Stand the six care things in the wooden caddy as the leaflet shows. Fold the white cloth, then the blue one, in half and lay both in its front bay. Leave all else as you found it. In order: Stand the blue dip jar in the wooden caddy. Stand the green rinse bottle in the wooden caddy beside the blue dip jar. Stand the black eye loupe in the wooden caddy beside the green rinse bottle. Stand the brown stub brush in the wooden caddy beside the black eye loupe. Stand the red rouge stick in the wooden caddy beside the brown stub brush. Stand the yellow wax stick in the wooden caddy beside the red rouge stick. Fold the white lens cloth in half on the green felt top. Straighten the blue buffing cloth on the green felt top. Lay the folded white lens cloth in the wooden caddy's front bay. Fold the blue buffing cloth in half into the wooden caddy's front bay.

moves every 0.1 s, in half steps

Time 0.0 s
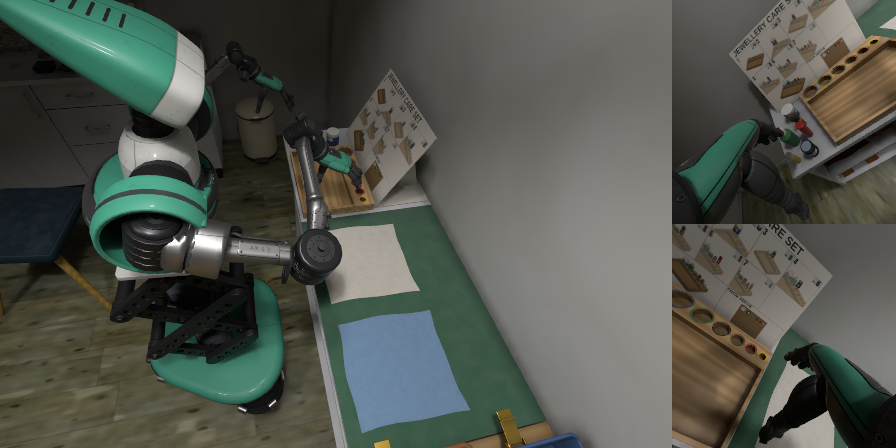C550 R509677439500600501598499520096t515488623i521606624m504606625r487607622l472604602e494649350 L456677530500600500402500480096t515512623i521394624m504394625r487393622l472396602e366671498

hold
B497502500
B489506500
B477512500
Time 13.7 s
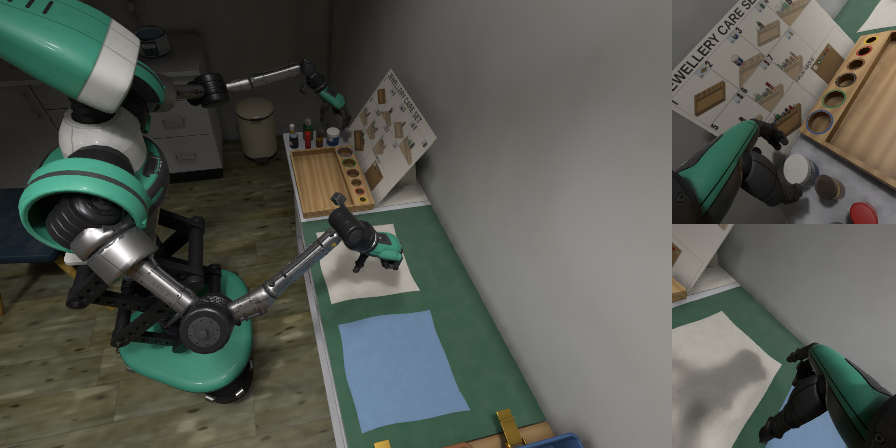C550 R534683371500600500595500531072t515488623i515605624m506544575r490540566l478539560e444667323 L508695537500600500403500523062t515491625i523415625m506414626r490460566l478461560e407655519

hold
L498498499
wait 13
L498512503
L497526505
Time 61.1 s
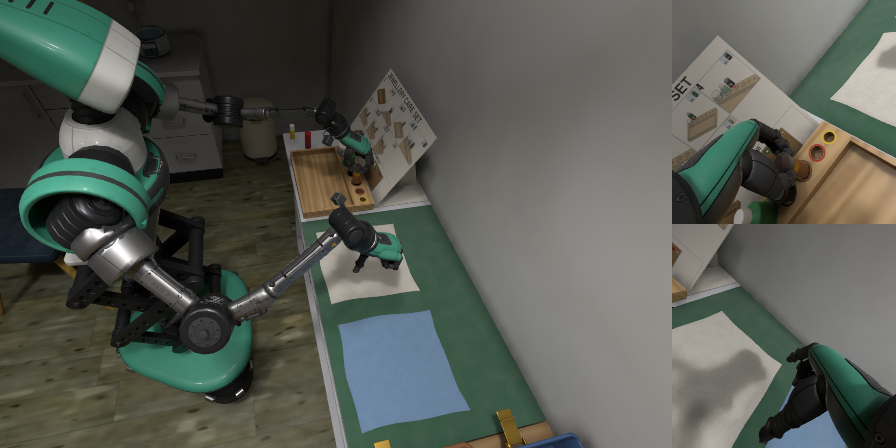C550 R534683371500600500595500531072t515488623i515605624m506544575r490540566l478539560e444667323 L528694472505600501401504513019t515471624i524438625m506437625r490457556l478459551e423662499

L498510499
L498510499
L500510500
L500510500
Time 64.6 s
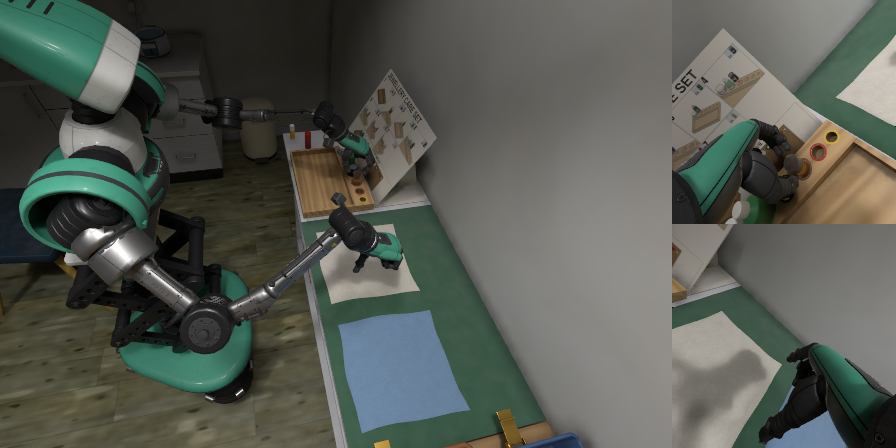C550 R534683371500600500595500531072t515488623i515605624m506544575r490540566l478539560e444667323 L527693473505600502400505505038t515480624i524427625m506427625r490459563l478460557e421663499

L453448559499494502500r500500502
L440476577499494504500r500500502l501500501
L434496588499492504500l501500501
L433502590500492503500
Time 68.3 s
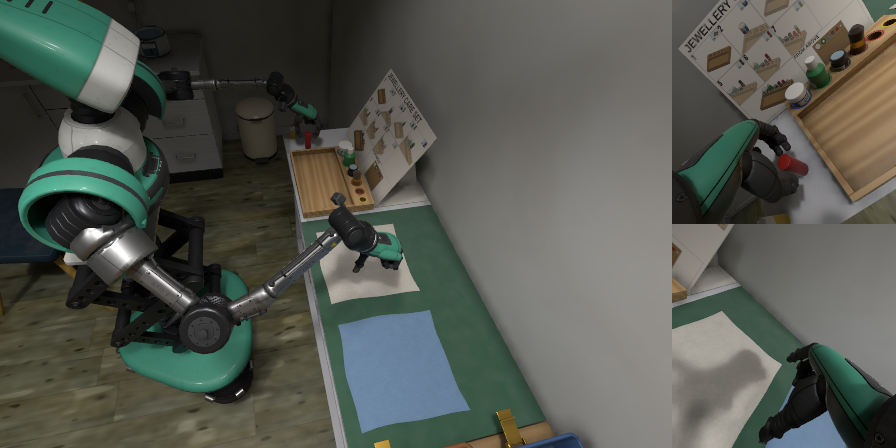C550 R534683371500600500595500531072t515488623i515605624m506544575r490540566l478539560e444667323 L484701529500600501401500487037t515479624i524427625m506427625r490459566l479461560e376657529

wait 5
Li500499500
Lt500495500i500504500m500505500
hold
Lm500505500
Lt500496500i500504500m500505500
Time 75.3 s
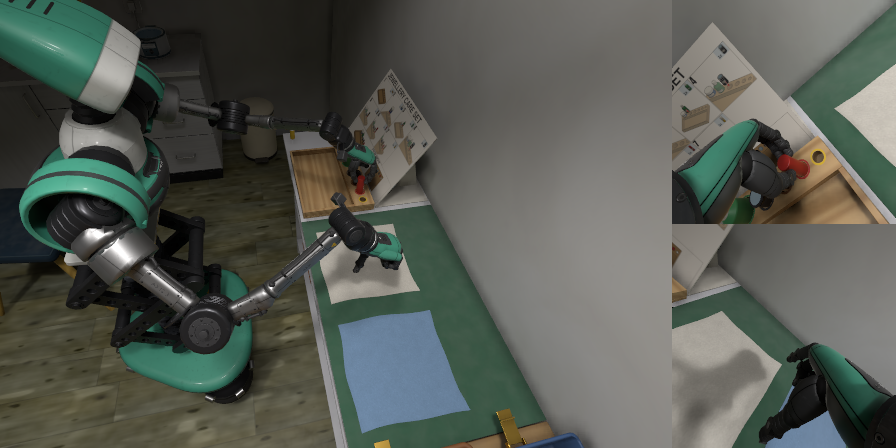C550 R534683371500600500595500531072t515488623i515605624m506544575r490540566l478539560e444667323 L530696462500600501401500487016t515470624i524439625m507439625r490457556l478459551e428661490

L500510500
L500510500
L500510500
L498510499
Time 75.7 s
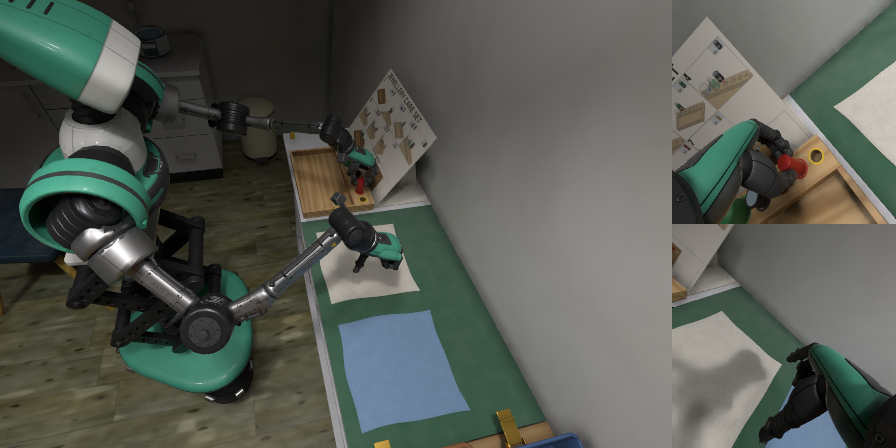C550 R534683371500600500595500531072t515488623i515605624m506544575r490540566l478539560e444667323 L531698462500600501401500487016t515470624i524439625m507439625r490457556l478459551e428662489

L497510500
L500508500
Lt502485496m499508497
L500500500t502483495m499509496
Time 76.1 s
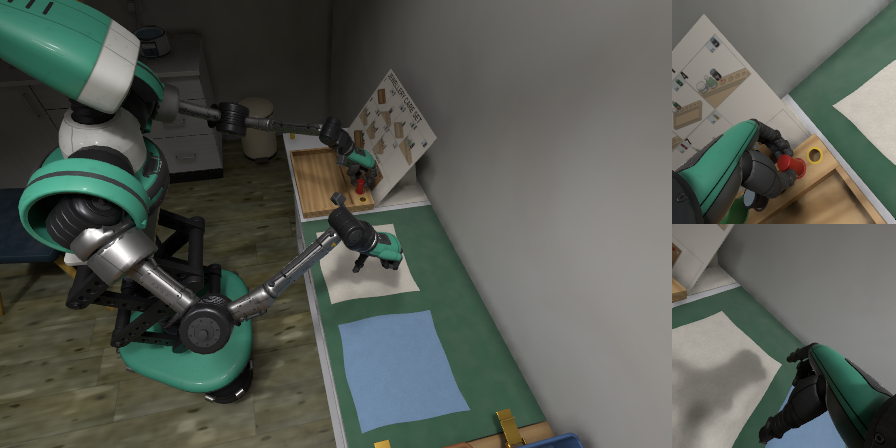C550 R534683371500600500595500531072t515488623i515605624m506544575r490540566l478539560e444667323 L531699461500600501401500487016t515471624i524440625m506439624r490457556l478459551e428662489

Lt502482495i499507498
hold
L499500502
hold
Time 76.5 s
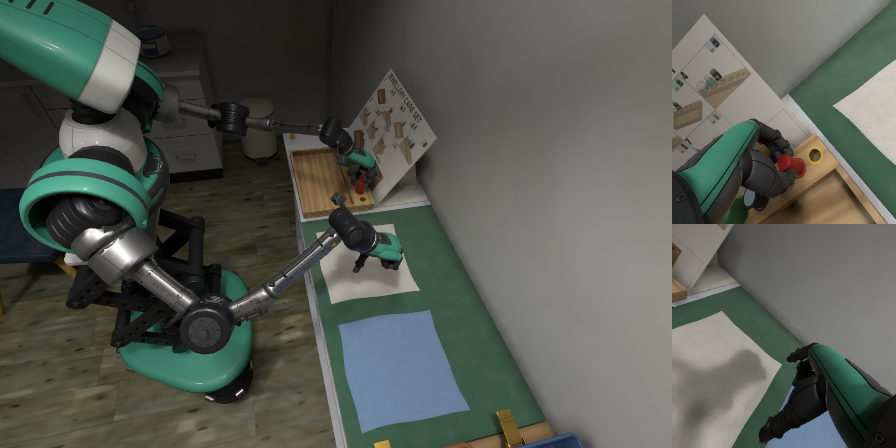C550 R534683371500600500595500531072t515488623i515605624m506544575r490540566l478539560e444667323 L530699462500600501401500487016t515470624i524439625m506439624r490457556l478459551e428662489

hold
L500500500t501485495i498506498m500508496
Lt501487497m500508497
hold
Lt500489497i499505499m500506497
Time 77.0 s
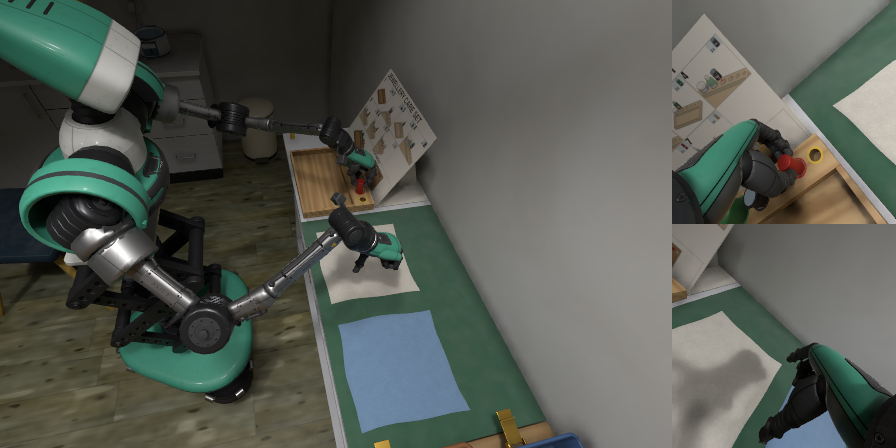C550 R534683371500600500595500531072t515488623i515605624m506544575r490540566l478539560e444667323 L530699462500600501401500487016t515470624i524439625m506439624r490457556l478459551e428662489

L500500500498498499500t500495499i500502500m500503499
L500500500498496499500t500500499i500499500m500499500
L499500502500494500500t500501500m500499500
Lt500501500i500498500m500498500
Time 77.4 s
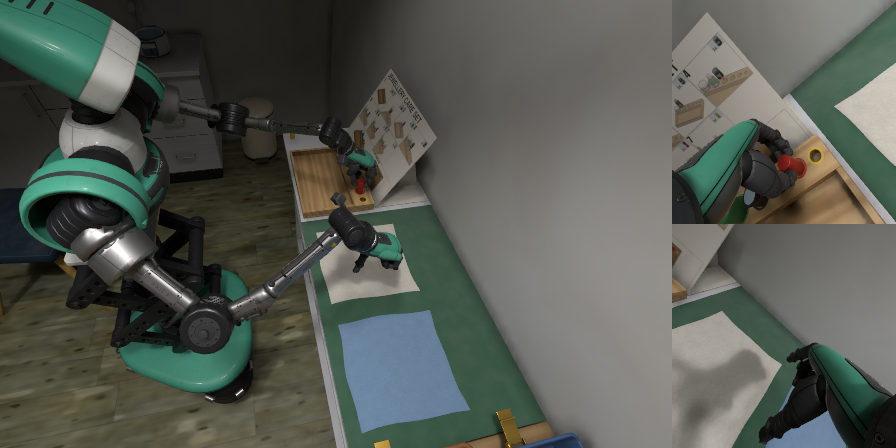C550 R534683371500600500595500531072t515488623i515605624m506544575r490540566l478539560e444667323 L530699462500600500401500485019t515472624i524438626m506438625r490457556l478459551e428662489

L500500500500496500500t500502500i500498500m500498500
L500498500500494500500t500504500i500495500m500495500
L499480502t500507500i500491500m500492500r500500503l501502503
L496456502t500505500r500502506l501502505
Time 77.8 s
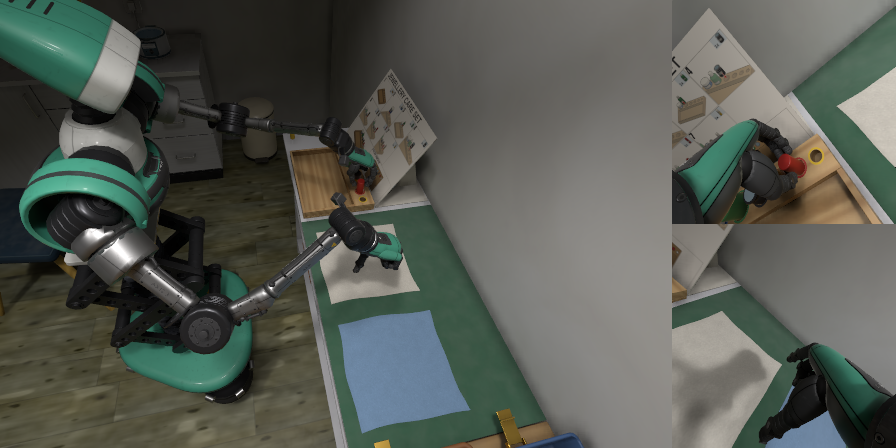C550 R534683371500600500595500531072t515488623i515605624m506544575r490540566l478539560e444667323 L530699462500600500402500481028t515476624i524433626m506433625r490457557l478459551e428662489

L482438522r500504505l500501504
L466434544500498500500i500499500r500502505l500501502
L449452572r500499503l500500502
L437480585499496502500r500499503
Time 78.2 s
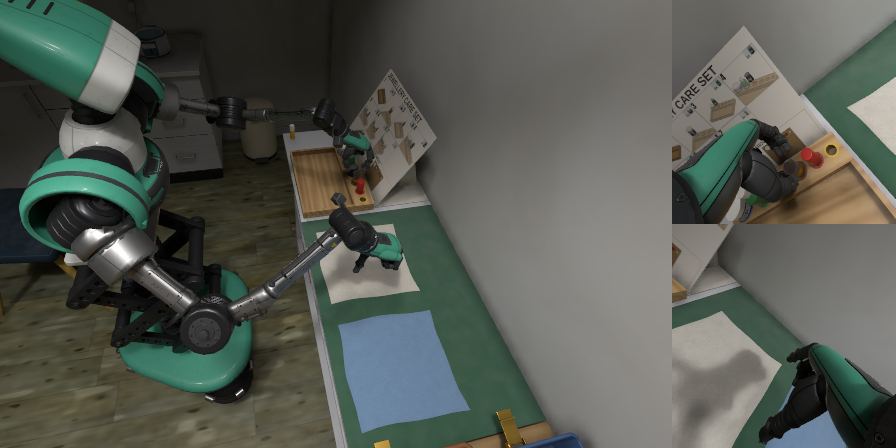C550 R534683371500600500595500531072t515488623i515605624m506544575r490540566l478539560e444667323 L525687469501600500402501480035t515479624i524428626m506429625r490460563l478461556e425661496

L430500595499496502500r500500502
L428504594499496502500l500500502e426510575
L428504594r500501501e423502573
L428506594499496502500e420496568
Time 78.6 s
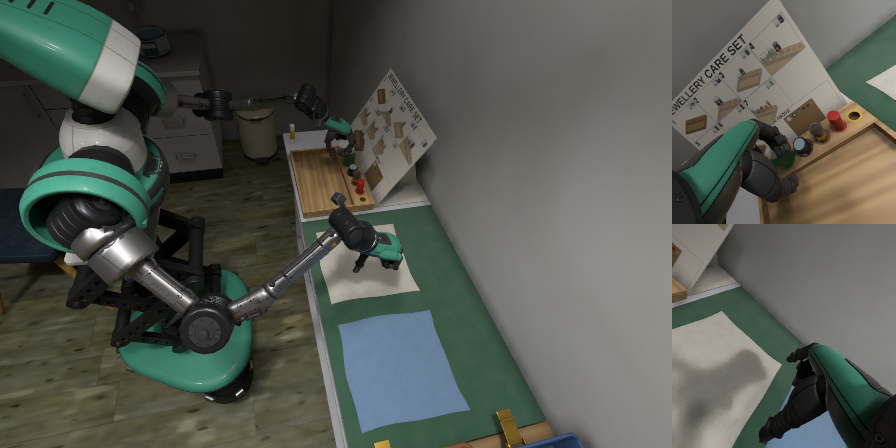C550 R534683371500600500595500531072t515488623i515605624m506544575r490540566l478539560e444667323 L511687487501600500402501478035t515479624i524428626m506429625r490460565l478461558e410663511

L428508594r500500501l501500501
L428506594499496502500l501500501
L429506592
L431506593500496503500
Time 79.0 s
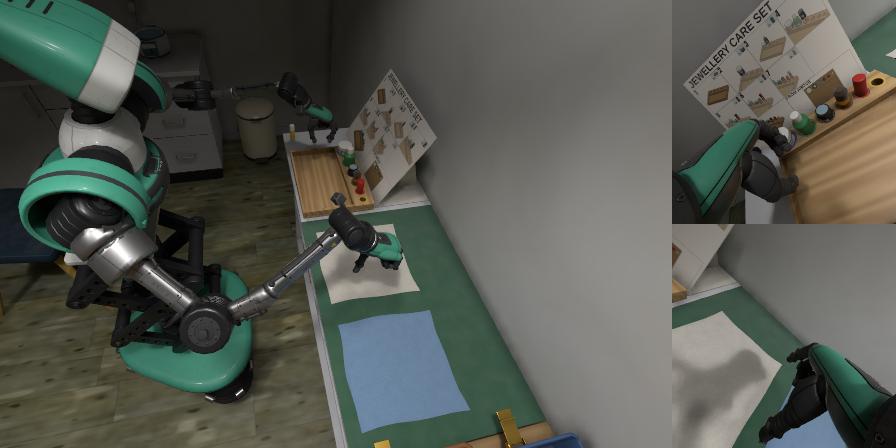C550 R534683371500600500595500531072t515488623i515605624m506544575r490540566l478539560e444667323 L496688506501600499403501475035t515479624i524428626m506429625r490460566l479461559e393661523

L431506593500496503500
L431506593499496502500
L429506592500496500500
L429506592500496500500e410416536
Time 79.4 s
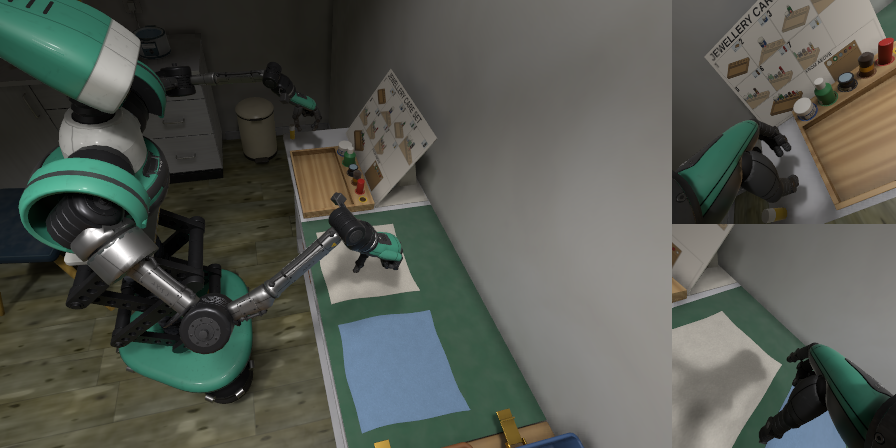C550 R534683371500600500595500531072t515488623i515605624m506544575r490540566l478539560e444667323 L482689525500600500404500473035t515479624i524428626m506429625r490460566l479461559e375652531

L430512588499496502500e419394531
L435518584499496502500e438372522
L453528562
L472536536
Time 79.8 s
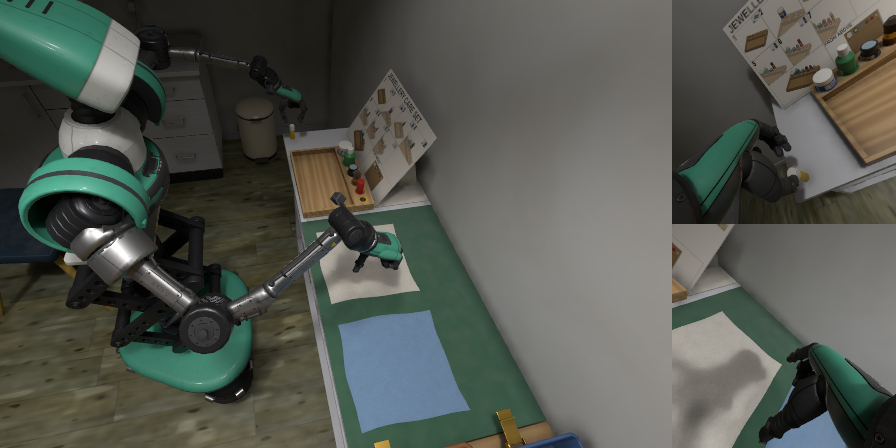C550 R534683371500600500595500531072t515488623i515605624m506544575r490540566l478539560e444667323 L470692541501600500404501471035t515479624i524428626m506429625r490460566l479461559e362630536

L487530515
L495514507
hold
hold
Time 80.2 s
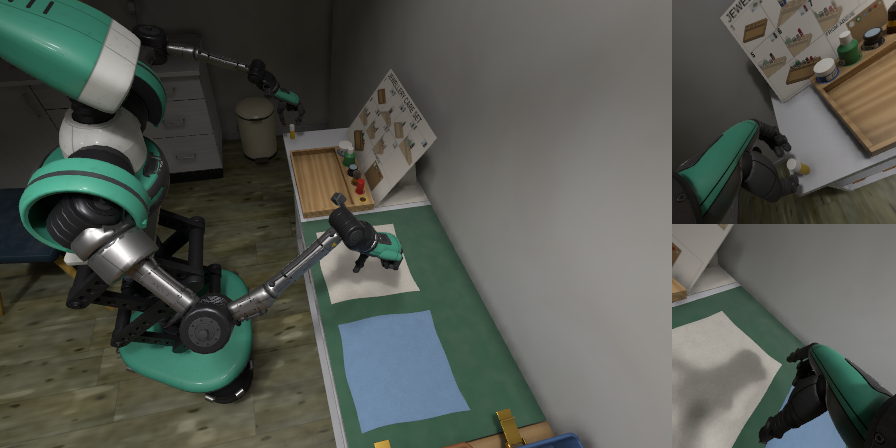C550 R534683371500600500595500531072t515488623i515605624m506544575r490540566l478539560e444667323 L468696543500600500404500471035t515479624i524428626m506429625r490460566l479461559e362628536

hold
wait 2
L501500498
hold
hold
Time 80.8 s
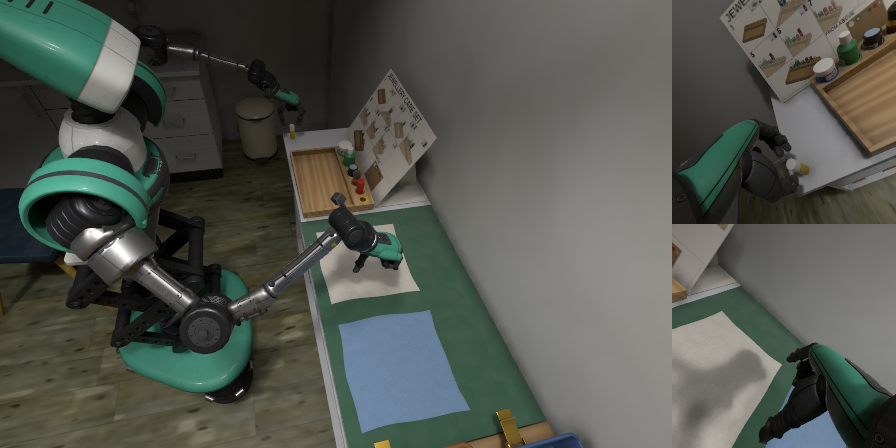C550 R534683371500600500595500531072t515488623i515605624m506544575r490540566l478539560e444667323 L468696542500600500404500471035t515479624i524428626m506429625r490460566l479461559e362629536

hold
hold
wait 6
L503514502i500501500m500499501
L507528505t500495499i499504499m500501500r500500499
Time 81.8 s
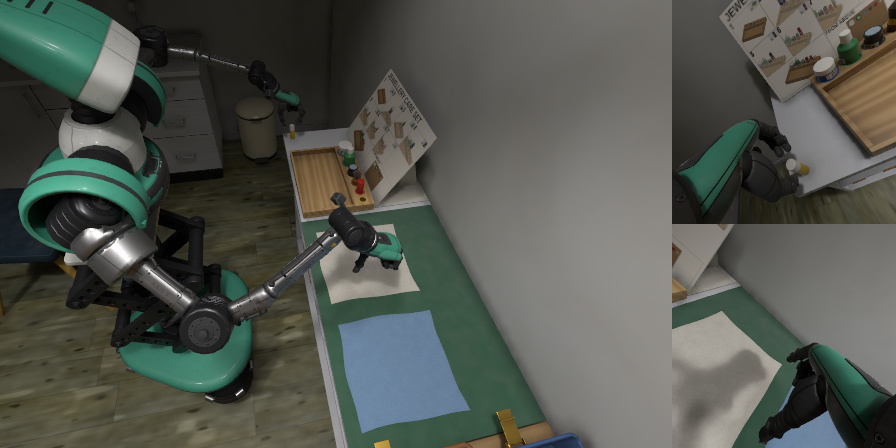C550 R534683371500600500595500531072t515488623i515605624m506544575r490540566l478539560e444667323 L468698543500600500404500471035t515479624i524429626m506428625r490460566l479461559e362630536

L505536503t500498500i500501500m500501500r500501500
L502532504t500495499i500503499m500502499r500500499
L500520500t500501500i500499500m500501500r500500501
hold
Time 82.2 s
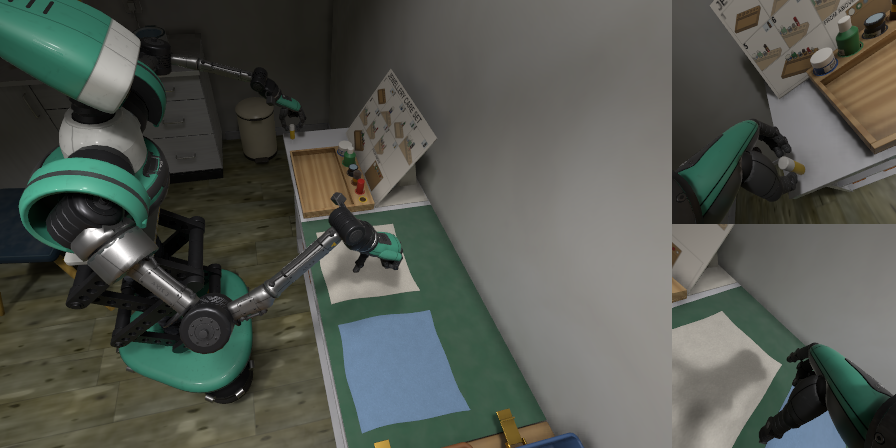C550 R534683371500600500595500531072t515488623i515605624m506544575r490540566l478539560e444667323 L469703543500600500404500471030t515475624i524431625m506430625r490460566l479461559e363636535

Lt500502501
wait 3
Lr500500499
hold
hold
Lt500497499i500501500m500501500
Lt500494499i500504500m500504500
Lt500494500m500504500
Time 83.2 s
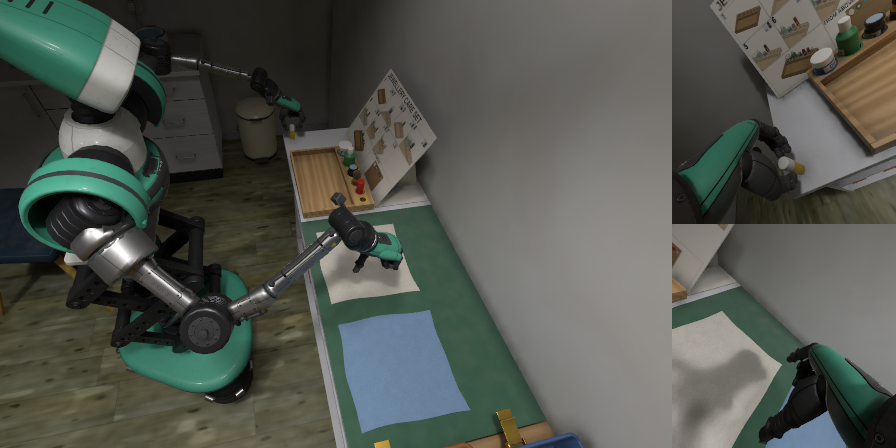C550 R534683371500600500595500531072t515488623i515605624m506544575r490540566l478539560e444667323 L469703543500600500404500471026t515473624i524432625m506432625r490460566l479461559e363636535

Lt500497500i500504500m500504500
Lt500497500i500504500m500504500
Lt500496500i500504500m500504500
Li500504500m500504500
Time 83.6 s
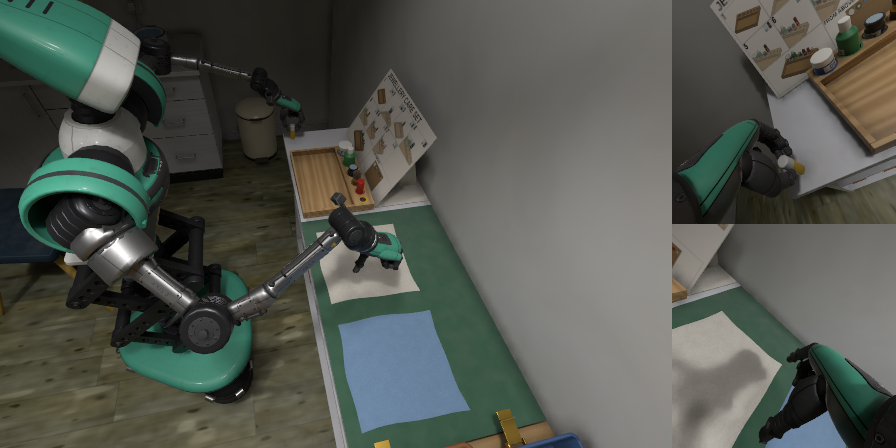C550 R534683371500600500595500531072t515488623i515605624m506544575r490540566l478539560e444667323 L469703543500600500404500471017t515469624i524437625m506437625r490460566l479461559e363636535

Lt500497500i500504500m500505500
Lt500496500i500504500
Lt500501500i500505500m500500501
Lt500498500i500501500m500501500
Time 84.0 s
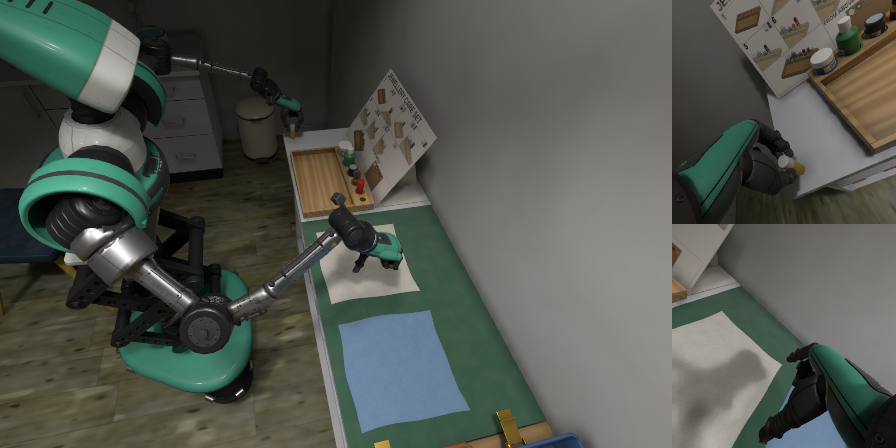C550 R534683371500600500595500531072t515488623i515605624m506544575r490540566l478539560e444667323 L469703543500600500404500471014t515469625i524441626m506439626r490460566l479461559e363636535

Lt501490497i499503499m500505498r500500499l500500499
Lt502483495i499505498m500507497r500500497l500500497
Lt501485495l501500497
L500498500t501486496i499507498m499508497r500500497
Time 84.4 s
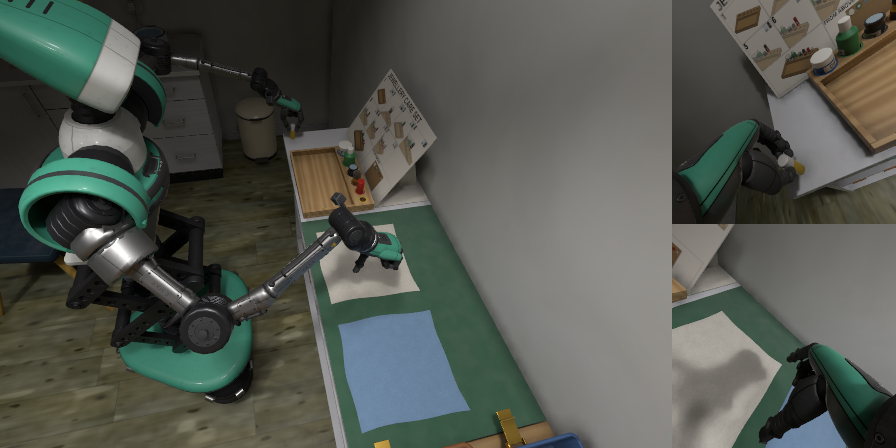C550 R534683371500600500595500531072t515488623i515605624m506544575r490540566l478539560e444667323 L469703543500600500404500471011t516466624i524440626m507440625r490460563l479461557e363636535

L501484498r500500497l501499498
L503466495l500500498
L516446477r500500497l500500498
L531440453t501486495i499507497r500500497l500500498
